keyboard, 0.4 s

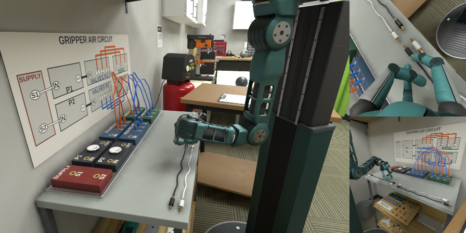R 51 438 834, 5 81 59, 5 58 -81, 27, tips 0 29 107, 16 9 152, -15 9 152. Base. Camera 1350, 0 36 93, 100 0 0

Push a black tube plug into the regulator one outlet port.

> f11 w9 i1 e3 j2 x1
